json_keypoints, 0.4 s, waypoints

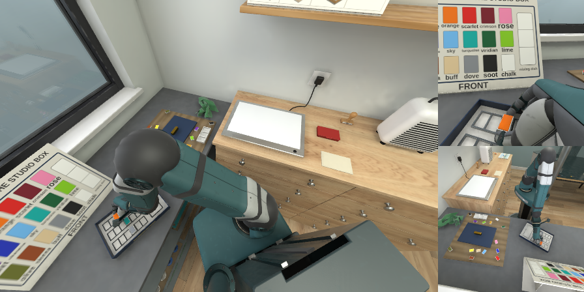R 286 505 26, -23 61 -76, 93 37 1, 18, tips 15 25 124, 15 70 125, 7 45 64. Base. Camera 7 146 710, 54 -22 -81, -37 -93 0
{"arm": {"points": [314.1, 432.3, 117.3, 268.5, 498.2, 26.1, 303.6, 512.0, 26.3], "thumb": [15.4, 24.7, 124.1], "index": [15.1, 69.9, 125.3], "middle": [6.9, 44.8, 64.5]}, "base": [0.0, 0.0, 0.000]}

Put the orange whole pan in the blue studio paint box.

{"arm": {"points": [312.3, 433.9, 131.5, 264.2, 496.9, 39.4, 300.3, 511.1, 38.4], "thumb": [15.6, 24.7, 124.0], "index": [14.9, 71.0, 125.3], "middle": [6.9, 44.8, 64.4]}}
